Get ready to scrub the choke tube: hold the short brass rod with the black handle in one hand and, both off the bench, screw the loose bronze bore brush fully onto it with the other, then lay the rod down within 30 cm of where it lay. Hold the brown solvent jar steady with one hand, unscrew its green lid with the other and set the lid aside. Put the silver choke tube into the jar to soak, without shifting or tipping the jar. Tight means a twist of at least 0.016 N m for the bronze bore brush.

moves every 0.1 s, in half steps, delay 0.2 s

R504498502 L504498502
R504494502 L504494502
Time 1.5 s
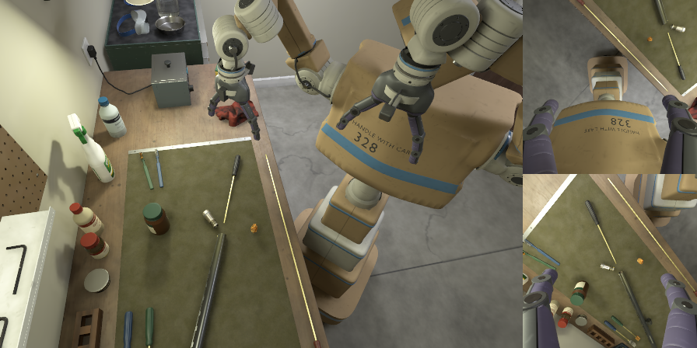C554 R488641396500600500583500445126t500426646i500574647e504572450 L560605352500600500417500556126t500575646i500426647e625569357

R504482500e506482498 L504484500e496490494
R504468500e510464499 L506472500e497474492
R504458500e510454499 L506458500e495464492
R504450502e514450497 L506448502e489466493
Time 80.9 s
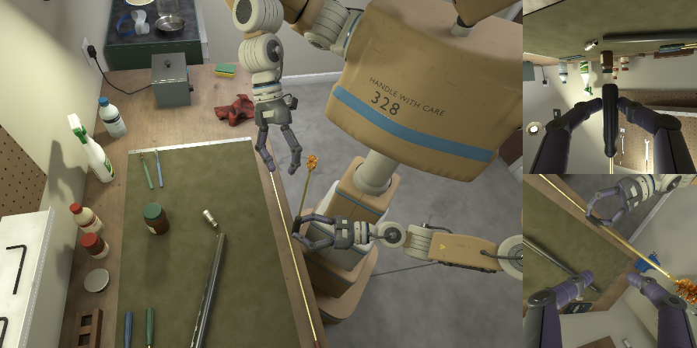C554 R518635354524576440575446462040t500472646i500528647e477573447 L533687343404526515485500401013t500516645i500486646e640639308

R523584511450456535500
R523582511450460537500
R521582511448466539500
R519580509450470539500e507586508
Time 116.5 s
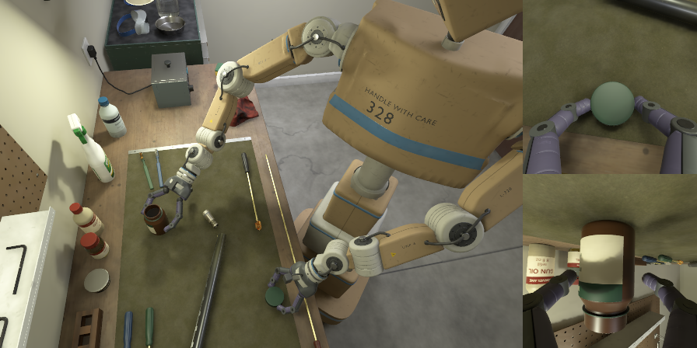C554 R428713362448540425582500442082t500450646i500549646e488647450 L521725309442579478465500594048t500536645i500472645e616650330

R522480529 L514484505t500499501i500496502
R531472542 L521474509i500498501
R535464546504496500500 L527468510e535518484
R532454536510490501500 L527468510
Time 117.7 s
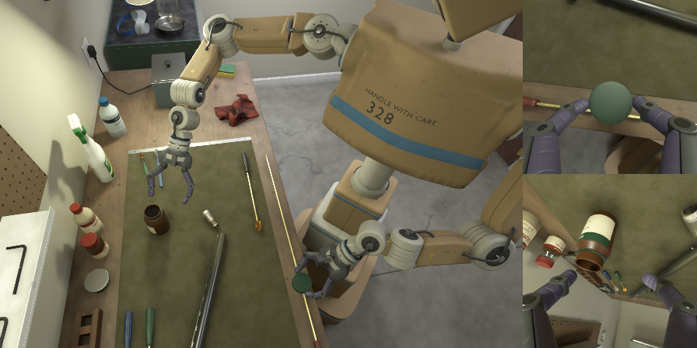C554 R442695373485578440598520501082t500450646i500549646e477619461 L542708317442579478465500594052t500535646i500467647e642664326

R558530522533438490500 L529480512
R558530522529438488500 L520486507
R547522517523448488500 L512492503
R535512512515464491500
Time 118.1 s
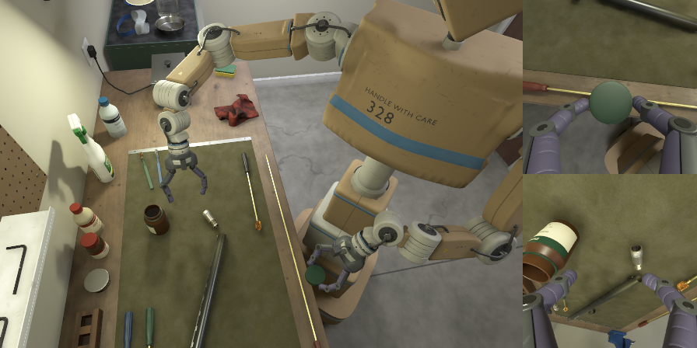C554 R454703379514591461587508549082t500450646i500549646e475620448 L548704319442579478465500594052t500535646i500467647e647667330

R522504505508480495500
R512500503504492498500
hold
hold
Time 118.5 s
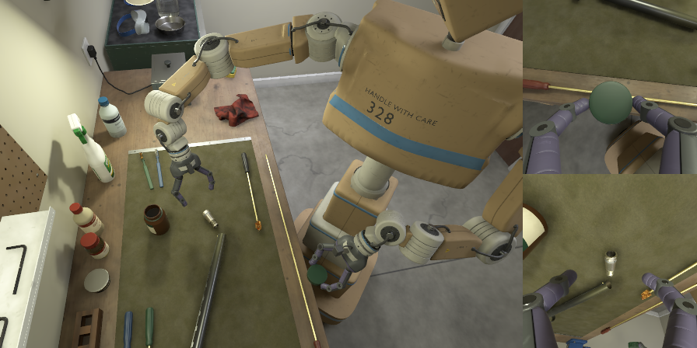C554 R459705381524593471577500564082t500450646i500549646e475620440 L549704319443579478465500594052t500535646i500467647e647668331

R504496500
hold
hold
Le497488480
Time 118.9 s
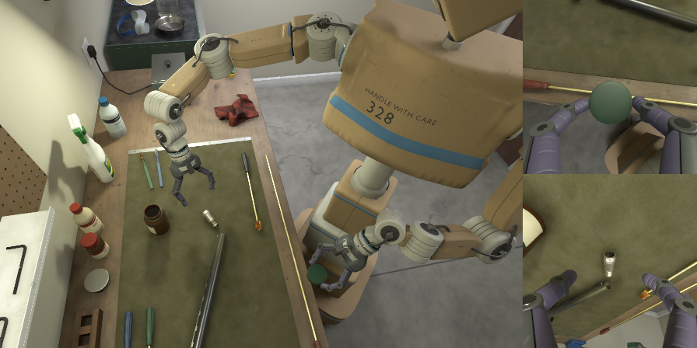C554 R459705381524593472577500564082t500450646i500549646e475620440 L549704319443579478465500594052t500535646i500467647e647668331

Le494478462
Le493472456
L500500500t500497499i500506498e490478469
L490506497t500494499i500512498e485488485
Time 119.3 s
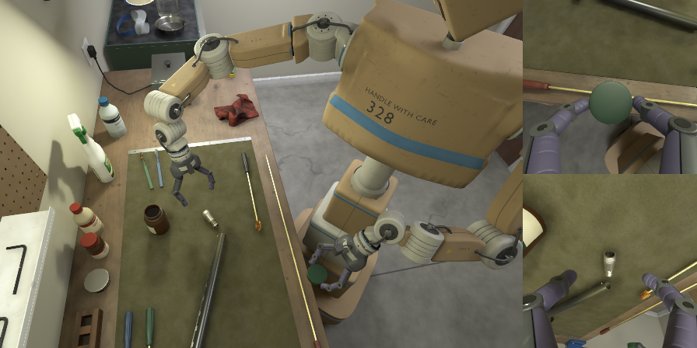C554 R459705381524593472577500564082t500450646i500549646e475620439 L549704319442579478464500593052t500535646i500467647e647664325

L475514492t500492498i500515496
L459522487t500492498i500513497
L449526479t500490498i500514497
L444530478i500513497
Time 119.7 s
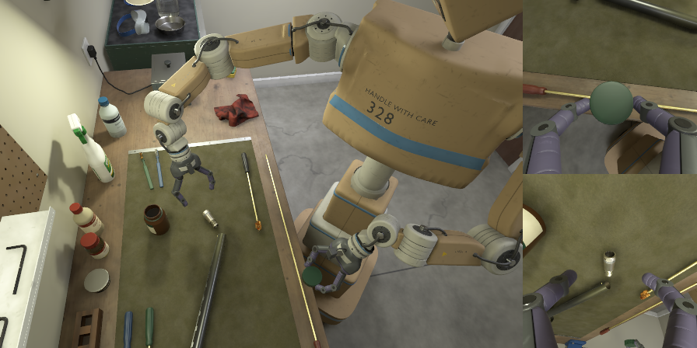C554 R459705381524593471577500564082t500450646i500549646e475620440 L543707317443579478464500593048t500535646i500470646e642661322

L444530478
L445530480
L449528481
L461524485
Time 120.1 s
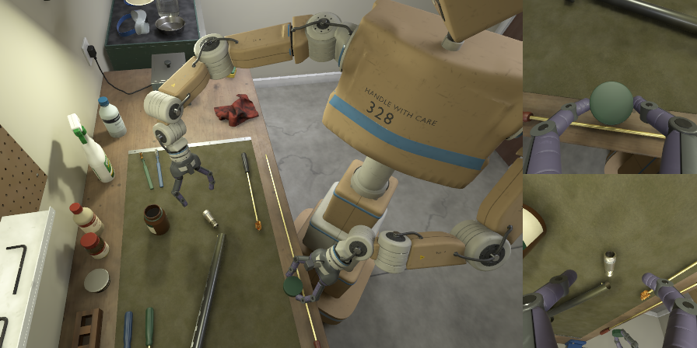C554 R459705381524593472577500564082t500450646i500549646e475620440 L530715312443579478465500594048t500535646i500470646e629656324

L475520490
L486516495
L494514498
L498514498
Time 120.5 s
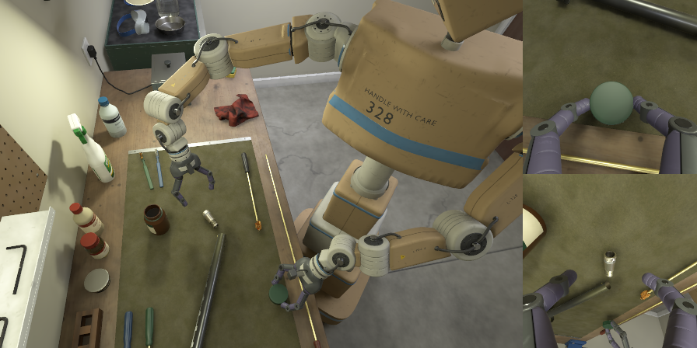C554 R459705381524593471577500564082t500450646i500549646e475620440 L522720309443579478465500594048t500535646i500470646e620653328

L500514498
L500510500e478484507
L502508500e480484505
hold
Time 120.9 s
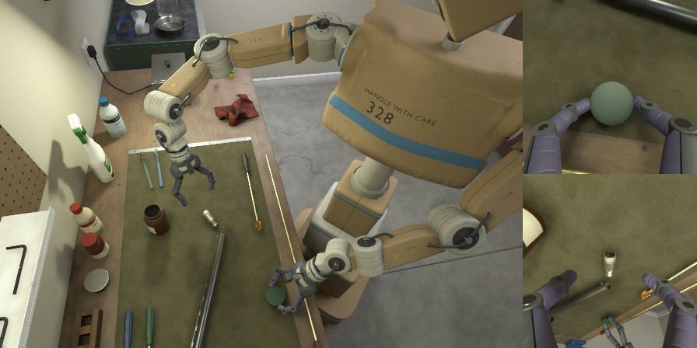C554 R459705381524593472577500564082t500450646i500549646e475620440 L521724309443579478465500594048t500535646i500470646e617651330

hold
hold
hold
hold
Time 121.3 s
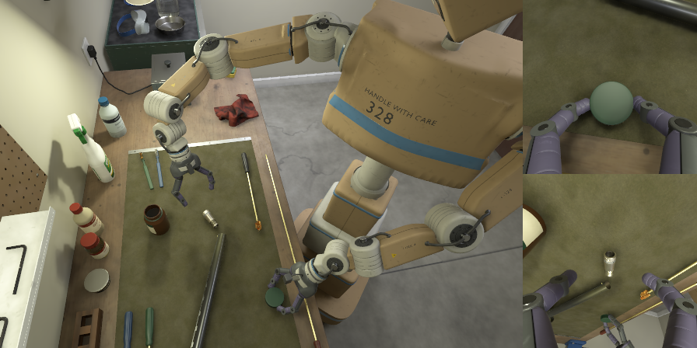C554 R459705381524593471577500564082t500450646i500549646e475620440 L521725309443579478465500594048t500535646i500470646e616650330

hold
L504496504
hold
hold
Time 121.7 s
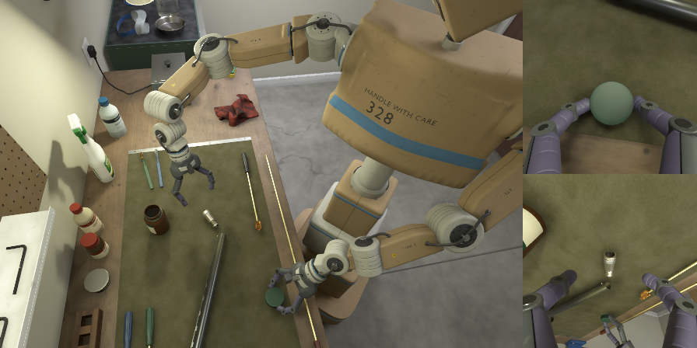C554 R459705381524593472577500564082t500450646i500549646e475620440 L521725309443579478465500594048t500535646i500470646e616650330

L504494502
hold
Lt500492499i500511498
Lt500497500i500504500
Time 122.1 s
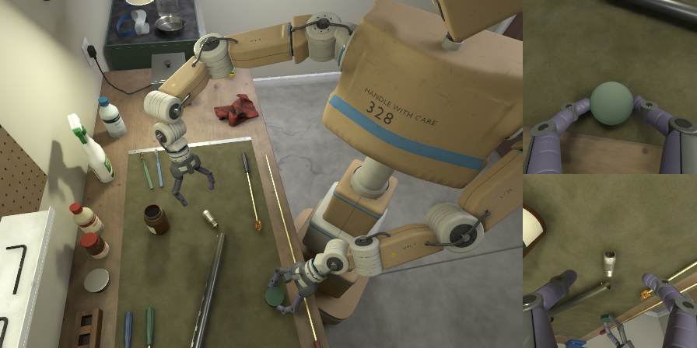C554 R459705381524593471577500564082t500450646i500549646e475620440 L521725309443579478465500594048t500535646i500470646e616650330

Lt500501500i500499500
Lt500503500i500497500
Lt500505500i500496500
Lt500511500i500487500
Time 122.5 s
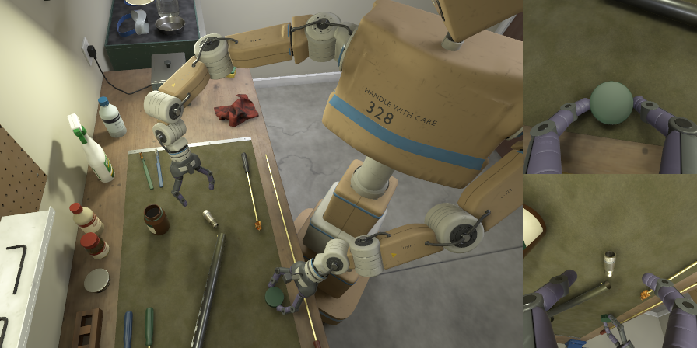C554 R459705381524593471577500564082t500450646i500549646e475620440 L521725309443579478465500594052t500537646i500468646e616650330

Lt500507500i500489500
hold
hold
hold
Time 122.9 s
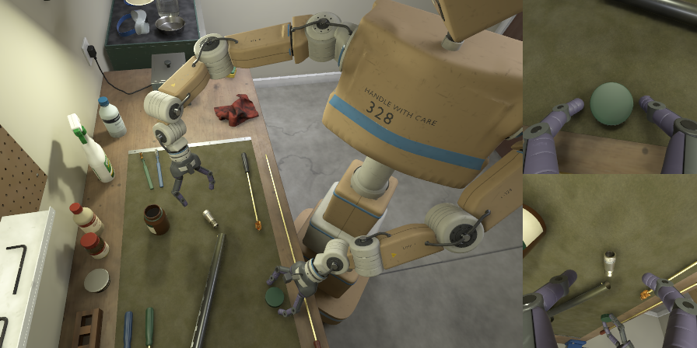C554 R459705381524593471577500564082t500450646i500549646e475620440 L521725309443579478465500594071t500545646i500457646e616650330

hold
hold
R508506497t500510500i500489500 L508490503
R512518493t500511500i500487500 L514484505
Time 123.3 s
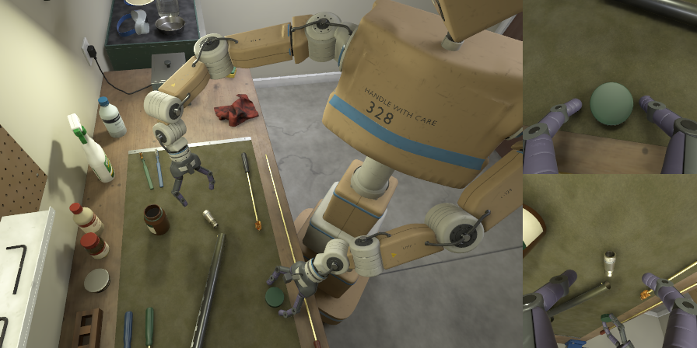C554 R459705381524593471577500564082t500450646i500549646e475620440 L521725309443579478465500594072t500545646i500457646e616650330

R513526491t500510500i500488500 L522476507
R513530489t500509500i500488500 L527470508
R515532489500498500500t500511500i500494500 L533468514
R515534489t500507499i500489498 L539464515e545524489
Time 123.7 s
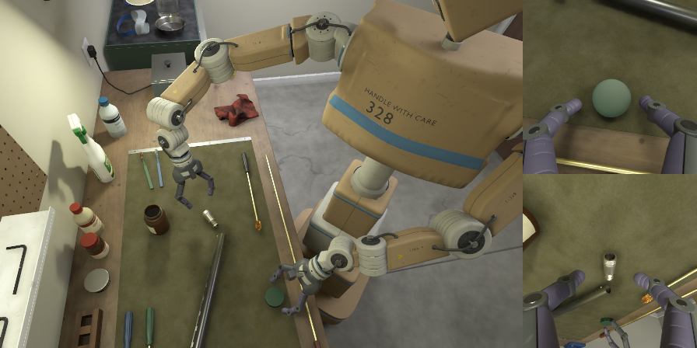C554 R460711379524593472577500564056t500463646i500535646e475624437 L525720310443579478465500594072t500545646i500456646e623653326

R513530491t500503500i500496500 L549462519
R513530491t500507499i500489498 L560458522e558530498
R512522493t500517496i500478493 L566456524e559532508
R510514495t500503500i500496500 L564456524e551534521
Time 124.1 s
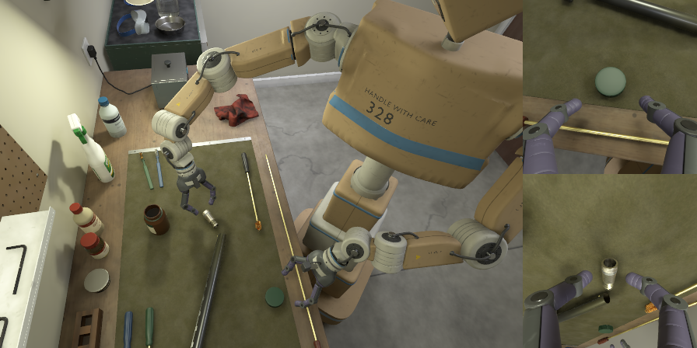C554 R463719376525593472576499565038t500471645i500526646e477628433 L535712314442579478465500594072t500545646i500456646e635660324

R508512497t500494502i500509503 L555462520e540532529
R508514495 L545470517
R508512495 L531478512
R508508495 L520486507
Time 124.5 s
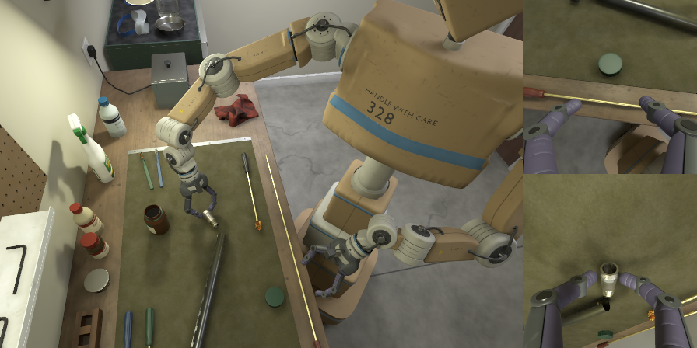C554 R464723375525593472576499565036t500473646i500525646e478630430 L546704319442579478465500594072t500545646i500456646e646666329

R506504498i500501500
hold
hold
hold
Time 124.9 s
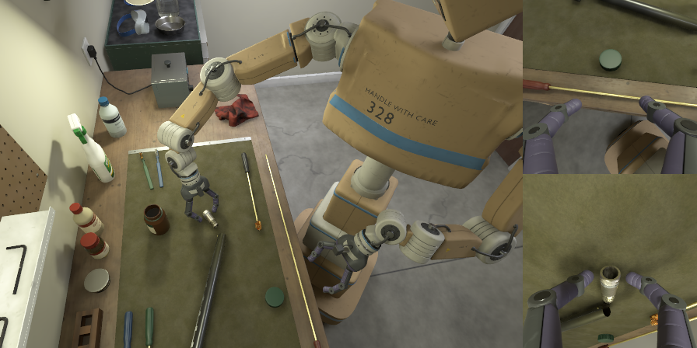C554 R464725374525593472576499565040t500471646i500528647e479631429 L549703319443579478464500593072t500545646i500456646e647668331

hold
hold
R506494504
L502498502
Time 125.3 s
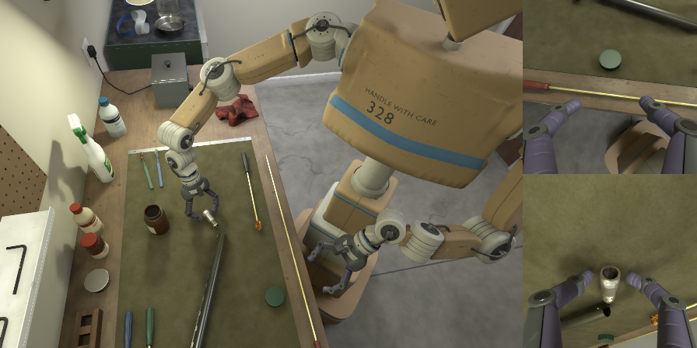C554 R464725374525593472576500565040t500471646i500528647e479631429 L549703319443579478465500593072t500545646i500456646e647668331

hold
hold
hold
Rt500506500i500495500
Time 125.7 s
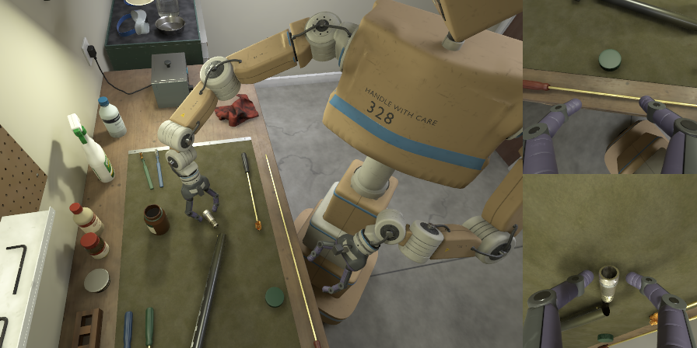C554 R464724375525593472576500565040t500471646i500528647e479631430 L549703319443579478465500594072t500545646i500456646e647668331

hold
Rt500506500i500495500
Rt500506500i500495500
Rt500506500i500495500
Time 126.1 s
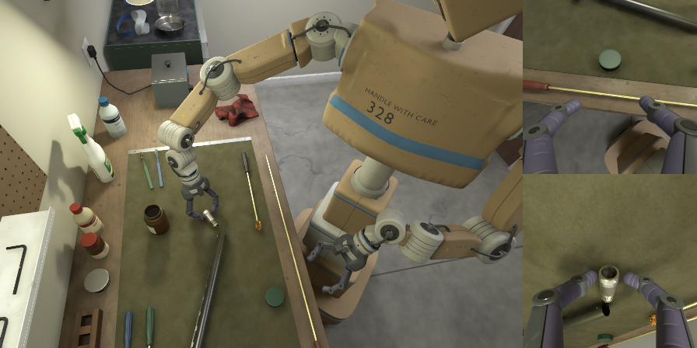C554 R464724375525593472576500565030t500477646i500524647e479631430 L549703319443579478465500594072t500545646i500456646e647668331

Rt500506500i500495500
Rt500503500i500495500
Rt500506498i500490497
Rt500517492i500474488
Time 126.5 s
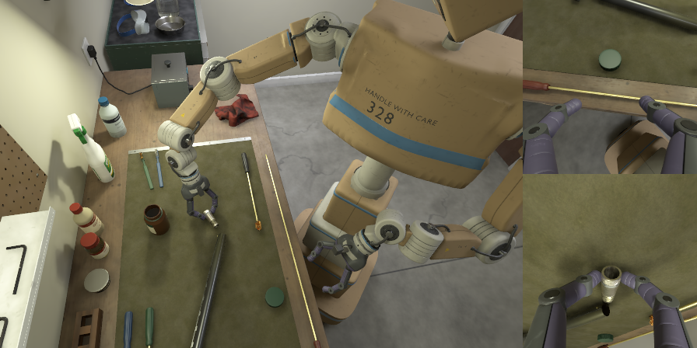C554 R464724375525593472576500565022t500482647i500520647e479631430 L549703319443579478465500594072t500545646i500456646e647668331

Rt500527485i500462477
R504490502t500529484i500460475
R504476502t500529484i500459475
R504456502
